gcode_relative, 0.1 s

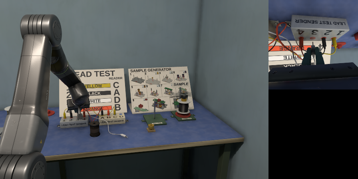R 547 436 87, 36 66 -66, -88 47 0, 11. Base. Camera -83 -516 535, 73 62 -29, 65 -76 0

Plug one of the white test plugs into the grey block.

G91 G1 X-0.6 Y-0.1 Z-2.1 A0.0 B0.0 C0.0 S0.1
